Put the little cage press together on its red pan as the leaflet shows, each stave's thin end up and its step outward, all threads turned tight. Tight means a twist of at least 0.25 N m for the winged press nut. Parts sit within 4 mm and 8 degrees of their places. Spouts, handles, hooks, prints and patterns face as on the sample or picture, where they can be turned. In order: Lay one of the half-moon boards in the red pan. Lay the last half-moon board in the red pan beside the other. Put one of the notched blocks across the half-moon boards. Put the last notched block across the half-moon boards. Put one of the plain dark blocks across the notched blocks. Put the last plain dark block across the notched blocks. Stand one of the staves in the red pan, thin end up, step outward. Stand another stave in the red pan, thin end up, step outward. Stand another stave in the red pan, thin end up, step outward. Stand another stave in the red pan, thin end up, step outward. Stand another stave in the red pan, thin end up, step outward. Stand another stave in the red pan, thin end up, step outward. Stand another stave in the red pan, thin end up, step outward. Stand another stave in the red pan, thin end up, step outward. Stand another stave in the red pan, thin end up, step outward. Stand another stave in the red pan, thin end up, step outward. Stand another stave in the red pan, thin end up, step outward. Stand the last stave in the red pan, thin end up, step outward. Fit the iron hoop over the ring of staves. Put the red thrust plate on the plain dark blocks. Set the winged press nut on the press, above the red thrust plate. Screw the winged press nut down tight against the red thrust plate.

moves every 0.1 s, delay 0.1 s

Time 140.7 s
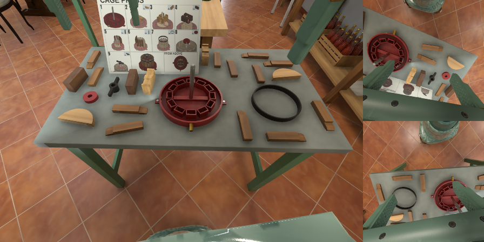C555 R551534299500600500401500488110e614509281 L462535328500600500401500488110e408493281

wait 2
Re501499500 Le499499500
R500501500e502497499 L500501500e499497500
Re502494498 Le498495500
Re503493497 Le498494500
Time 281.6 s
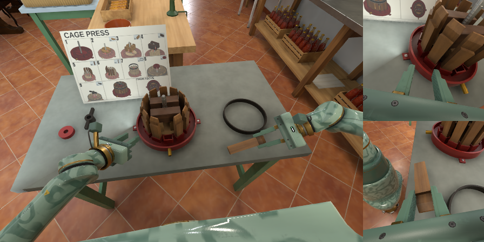C555 R561629315424565498469466589029e628555260 L451628323532561572594489468035e392600224

R442479496526484482500 L434506512476493503500e469470529
R441479497524483481500 L435507512477493503500e477472529
R441480499523483480500 L434507512477492504500e484475530
R440482501523483480500 L434508512477491505500e491480532
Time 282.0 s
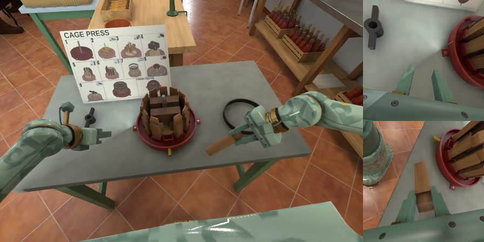C555 R537620314442581509440450563029e625556268 L424631328522583551597485483035e380588236

R441483502521483479500 L436508512478491505500e497484535
R442483502520482478500 L439509511478491506500e503486538
R442484503519481476500 L442509511479491506500
R444486505517481476500e410468561 L451511509482492506500
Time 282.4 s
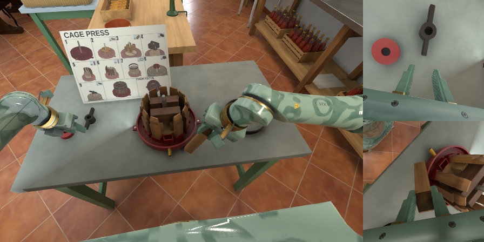C555 R512613315464590523414458529029e603563292 L397635334510597524599490499035e378581250

R448489507515481475500e407449550 L461511506485493506500
R458492511512483478500e418445531 L476509503489495505500
R468496512509486482500e435455515 L488507502494497504500
R480498510505491489500e459471505 L496504500
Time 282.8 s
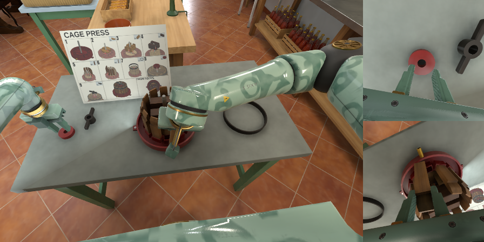C555 R492609318489592537401489498029e568546313 L380639337502600502599498511035e384577264

R489500508502495494500e478485501
Re493494500
hold
hold
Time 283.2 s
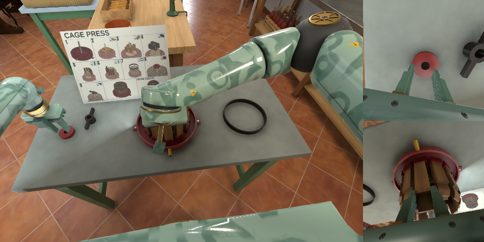C555 R486609322496591540401500489029e556538315 L379640337500600500599500511035e385577266

hold
R499500503501500501500
R498502505501499501500
R498505506
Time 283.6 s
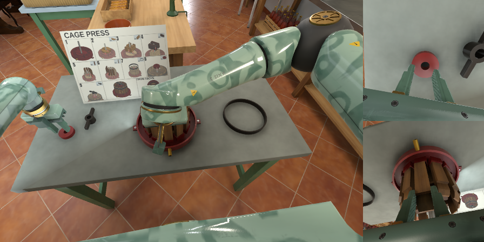C555 R485609323495591541401500489029e556538315 L379640337500600500599500511035e385577265

R499508505500499501500e499501500
R499513502e497500500
R500516500e496503500
R500516499
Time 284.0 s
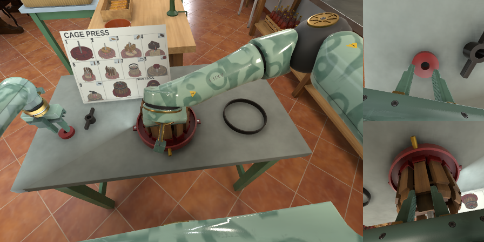C555 R485613325494591541401499488029e555538315 L379640337500600500599500511035e385577265

R500512500
R500506500
hold
R500500499
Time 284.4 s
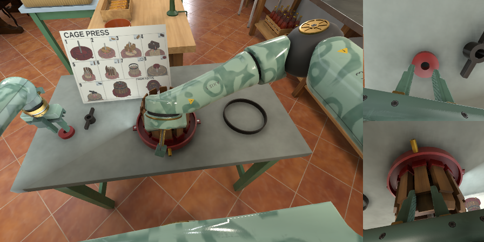C555 R485618325494591541401499488029e554541315 L379640337500600500599500511035e385577265

hold
R500500499500500500510
R500499499500500500506
hold
hold
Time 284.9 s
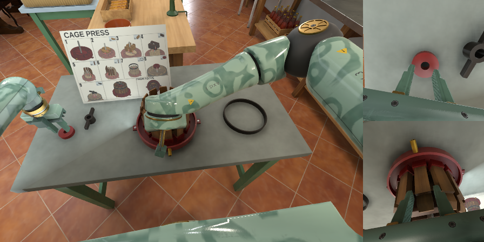C555 R485618325494591541401499488039e554541315 L379640337500600500599500511035e385577265

hold
hold
hold
hold
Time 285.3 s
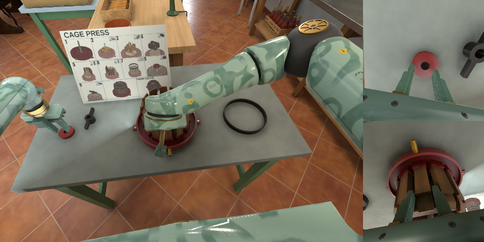C555 R485618325494591541401499488035e554541315 L379640337500600500599500511035e385577265

hold
R501498499
R501495498
R501489495
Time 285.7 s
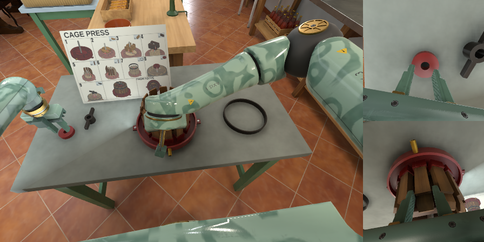C555 R485617324494591541401499488035e554540315 L379640337500600500599500511035e385577265

R502483493
R507477492499502501500
R514474495496504501500
R527479504493508502500
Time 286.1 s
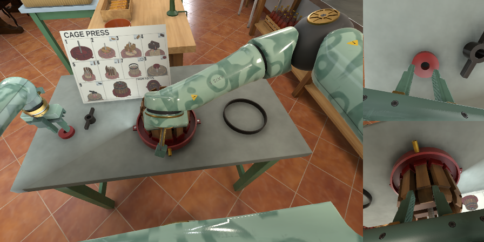C555 R486611322494591541401498488035e556536315 L379640337500600500599500511035e385577265

R538486515491510502500
R546498526490511502500
R549508533490511502500e548511490
R550518537490511502500
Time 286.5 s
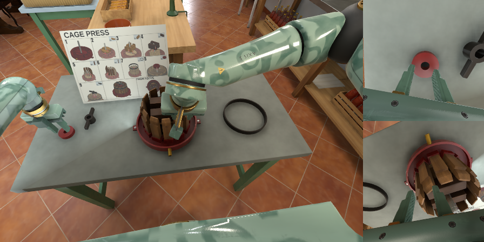C555 R500605327495595531400495501035e572533313 L379640337500600500599500511035e385577265

R549523539491511501500
R547526539492510500500
R545527538492510500500
R544530537492510500500
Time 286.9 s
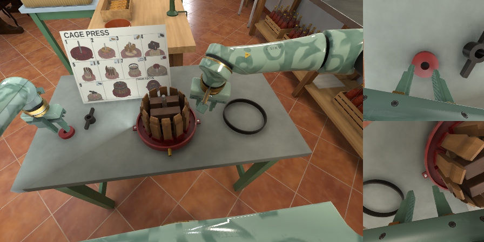C555 R523616345498599516402494519035e588541308 L379640337500600500599500511035e385577265

R541532536493509500500
R538535534494509500500
R534536531494509500500
R526533524495507499500
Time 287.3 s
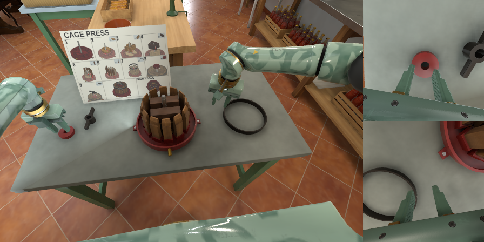C555 R538628358499600507405496531035e588547307 L379640337500600500599500511035e385577265

R519529518496506499500
R510521511
R504512505499502499500
R501505501
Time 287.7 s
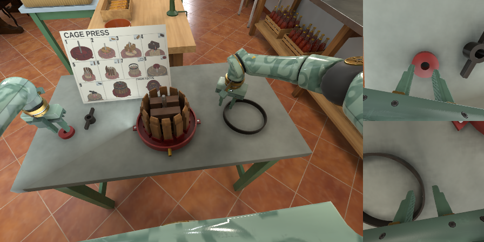C555 R547641366500600500408500540035e579555309 L379640337500600500599500511035e385577265

R500501500500500500500
hold
hold
R500503499500500500494
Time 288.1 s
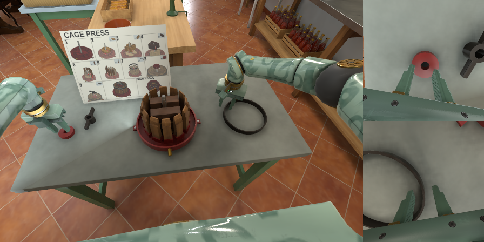C555 R547642366500600500408500540035e579556309 L379640337500600500599500511035e385577265

R500506498
R499510498
R499512498501500500500
R499510499
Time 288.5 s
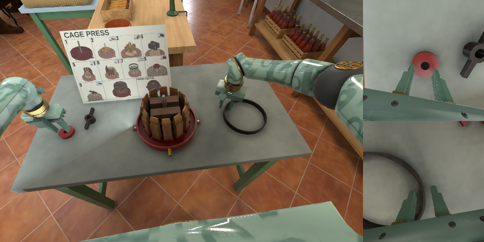C555 R547644366500600500408500540029e578557308 L379640337500600500599500511035e385577265

R500506499
R501503500
hold
hold
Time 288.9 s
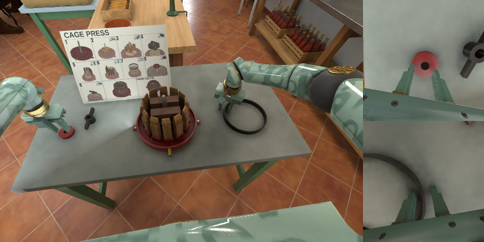C555 R547647365500600501408500540029e577559308 L379640337500600500599500511035e385577265

hold
R500499500500500500471
hold
hold
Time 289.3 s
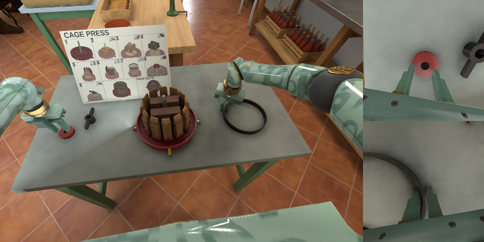C555 R547647366500600500408500540005e577559308 L379640337500600500599500511035e385577265

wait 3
R500498499
R500495499
R499489500500502500500
R498481500500506500500
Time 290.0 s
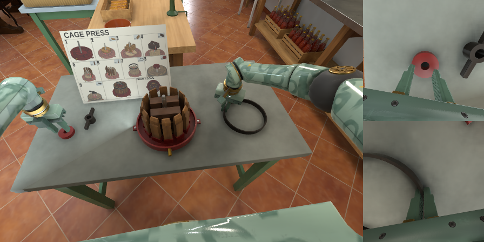C555 R547647365499600501408499540005e578559308 L379640337500600500599500511035e385577265

R492471499499512499500
R486460498499520499500
R478452498499527499500
R472447497500532499500
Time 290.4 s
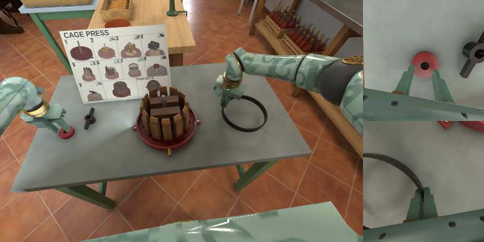C555 R544636365499600501417499555005e580553309 L379640337500600500599500511035e385577265

R467447497499534499500
R464448497499535500500
R461452497499535500500
R461458497499535499500
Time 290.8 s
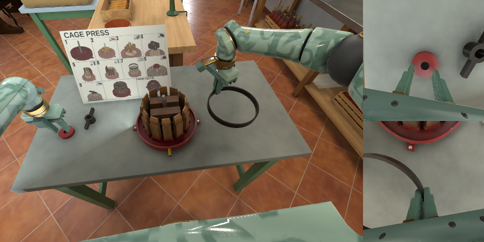C555 R529613365499600501459499591005e575540312 L379640337500600500599500511035e385577265

R461464497499535499500
R461470497499535500500
R462479497499534500500e468497503
R463485497499535500500
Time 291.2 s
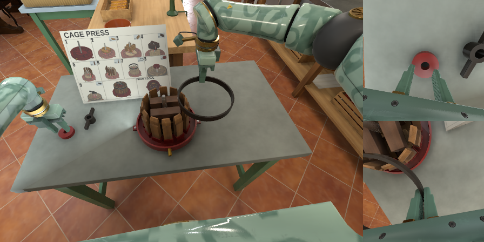C555 R515601365500600501503499600005e566536314 L379640337500600500599500511035e385577265

R466492497499534500500
R471498498500531500500
R478502497500524501500
R487504498499515501500
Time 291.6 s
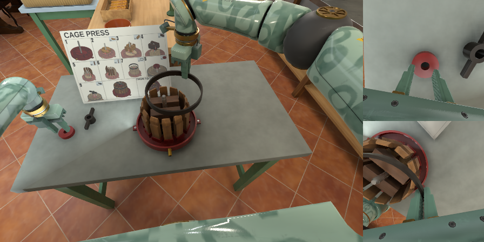C555 R499598365501600501554499584005e551537315 L379640337500600500599500511035e385577265

R494503498499508501500
hold
hold
hold
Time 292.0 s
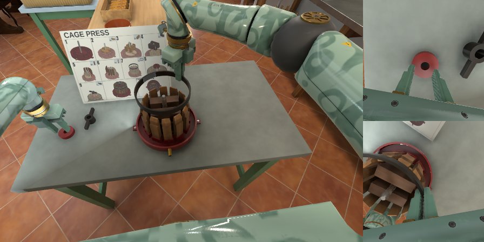C555 R497599364501600501563499578005e549538315 L379640337500600500599500511035e385577265

R500498499498500501500
R500499499 L500499500500500500540
R500502499 L500499500500500500540
R501505499 L501500500500500500532
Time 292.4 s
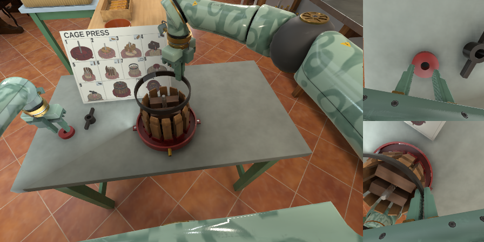C555 R497599364501600500563500578005e549538315 L379640337500600500599500511049e385577265

R501510499499499500500 L501502500
R500514499500499499500 L501504501499500500500
R499516498501500498500 L501509502
R499513498502500498500 L502513502
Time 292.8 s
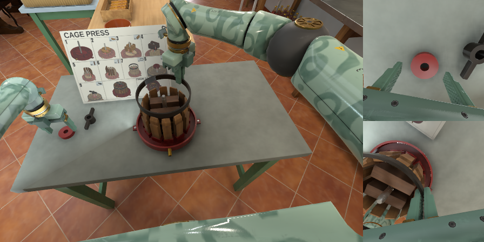C555 R497604364502600500562499579005e548540314 L379641338500600500599500511081e386577266

R500508498503500498500 L501512501
R500505498504500497500 L500508500500500500500
R500502498504500497500 L500504500
R499501498504499497500
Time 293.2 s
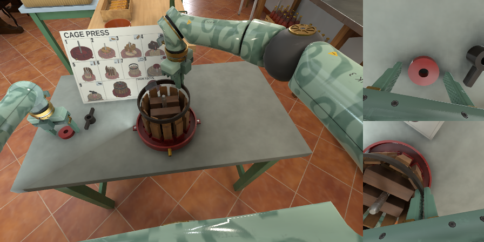C555 R497608364507600506562491578005e547542314 L380646338500600499599500511081e388578268

R499499498503499498500
R499499498502500499500
hold
hold
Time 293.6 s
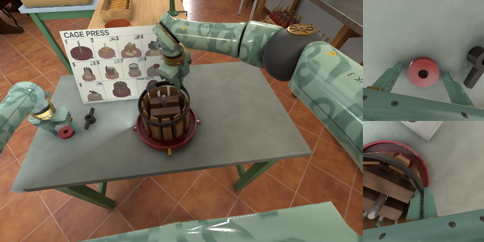C555 R496609364511599512561484577005e547542314 L380646339500600499599500511081e388578268

R501498499499500500500
hold
hold
hold
R500499499500500500510 L500499499500500500460
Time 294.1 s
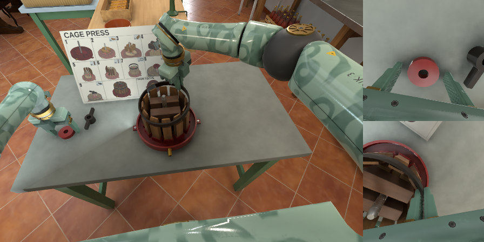C555 R497609364512599512561484577005e547542314 L380646339500600499599500511081e388578268

R500499499500500500508 L500499499500500500460
L500499499500500500460
R500500499 L501500500500500500490
L501500500500500500490
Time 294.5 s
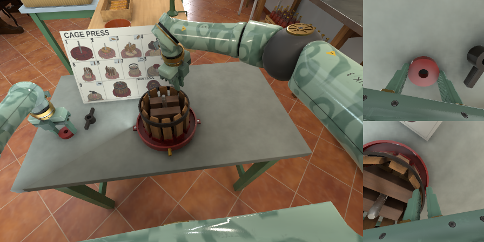C555 R496609364512599512561483577013e547542314 L380646338500600499599500511055e388578268

R500498499 L500499500500500500490
R499494499 L500497500
R499487498 L501490500
R500480496 L504482500
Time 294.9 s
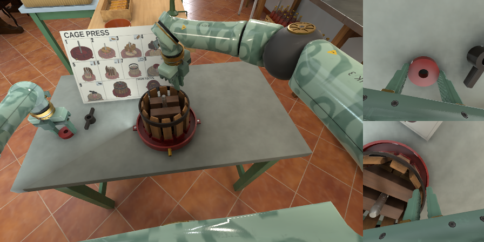C555 R496608364512599512561484578013e547541314 L380646338500600499599500511055e388578268

R506476494 L512473500
R514475492500500501500 L522466501
R531477489499500501500 L535461503
R547480486498500502500 L547461505
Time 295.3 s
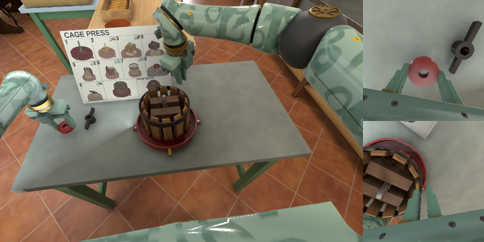C555 R500598361511599512561484578013e552536315 L386634339500600499599500512055e386576267

R559484483e564493494 L556462505
R565487482498500501500 L560464505
R565491482497500501500 L561467505
R562493483497500501500 L562468506
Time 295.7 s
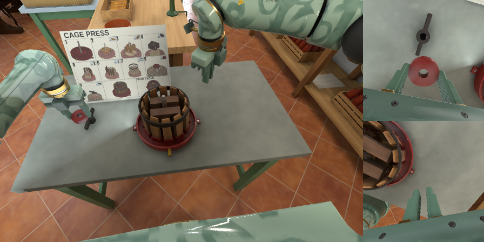C555 R523592354509599510561487578013e577532312 L408620341500600499599501512055e388574271

R549495486498500501500 L563469506
R534497490498500501500 L565470506
R517498495 L564473506
R506499498 L565474506501500499500
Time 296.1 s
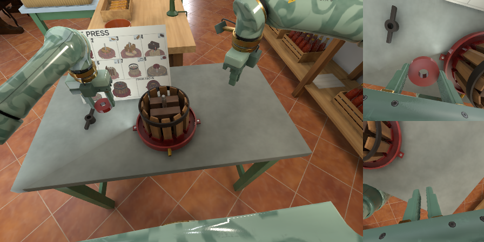C555 R541590349506600508562490578013e596531304 L434608343500600499599501512055e396568281

L565476506
L565478506e542485525
L564481506e547487522
L561486505
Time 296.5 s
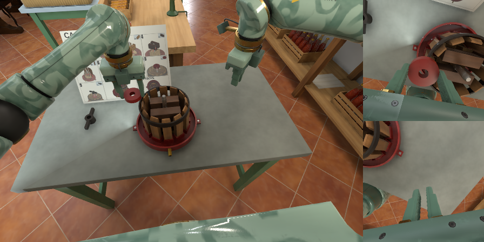C555 R542590349507600507562490578013e597530303 L461598345500600500599500512055e411561292

L552493504
L540500503
L524504502
L513505501
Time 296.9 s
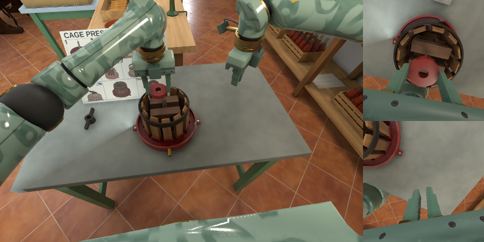C555 R542590349507600507562490578013e597530303 L482597347500600500599500512055e431558298

L504504500
hold
hold
hold
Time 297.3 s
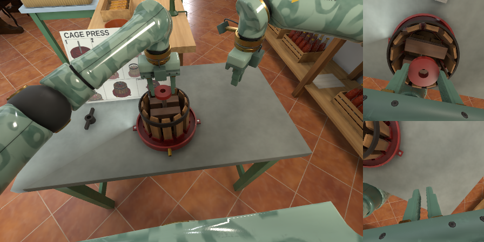C555 R542590349507600507562490578013e597530303 L483598347500600500599500512055e432559297

L500501500
L500505500500501500500
L499509499
L499512499
L499516499
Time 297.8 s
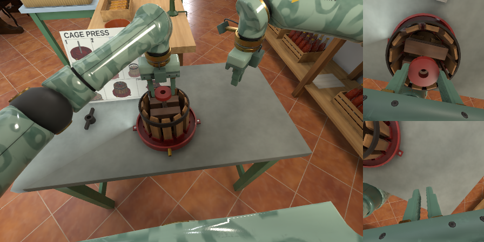C555 R542590349507600507562490578013e597530303 L483601347500600500599500511055e432560297

L500519499
L500521499
L500519500500500500500
L500514500
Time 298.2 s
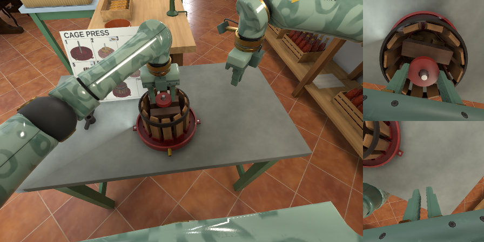C555 R542590349507600507562490578013e597530303 L483609347500600500599500511055e433565295

L500508499
L500503499
hold
hold
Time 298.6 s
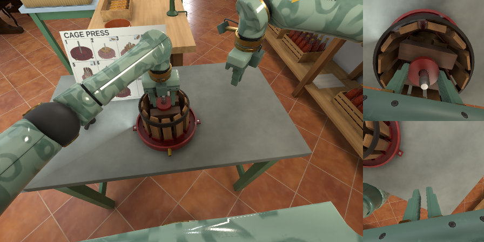C555 R542590349507600507562490578013e597530303 L483613347500600499599500511055e433567294

L500500500500500500511
hold
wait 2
L500498499
L500496499
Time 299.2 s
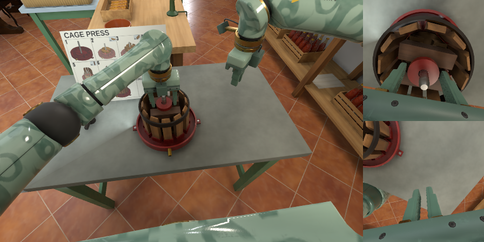C555 R542590349507600507562490578013e597530303 L483613347500600499599500511066e433567295

L500490499
L500483499
L497475500
L493470500
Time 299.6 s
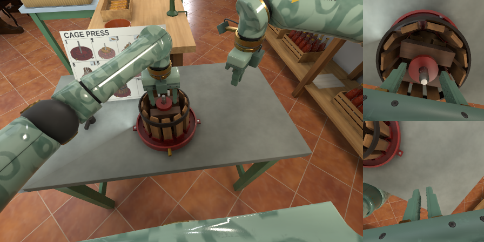C555 R542590349507600507562490578013e597530303 L483609347500600499599500511066e433565295

L481472501500501500500
L464476502
L448487503500501500500
L438501503500502500500e460507489
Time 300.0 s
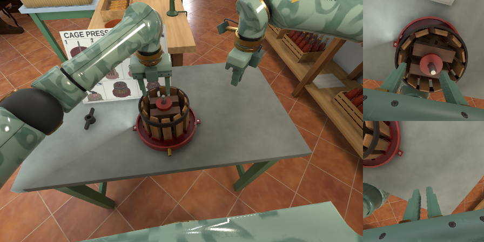C555 R542590349507600507562490578013e597530303 L472597348500600500600500510066e421559296

L434513503e463515484
L434521504
L435526504500501501500
L437529503500502501500
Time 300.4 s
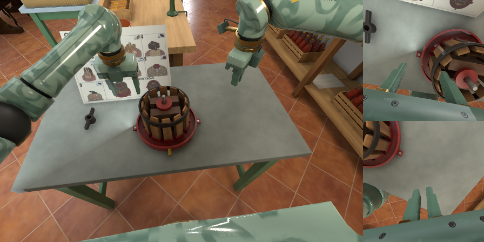C555 R542590349507600507562490578013e597530303 L449602350501600500600499508066e409564291

L438531503
L440534503500501500500
L443537503
L446539504501501501500
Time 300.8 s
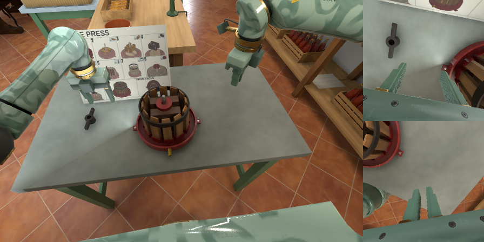C555 R542590349507600507562490578013e597531303 L423615352500600499600500506066e401570284

L454539503501502501500
L463537502
L476530502
L487521501
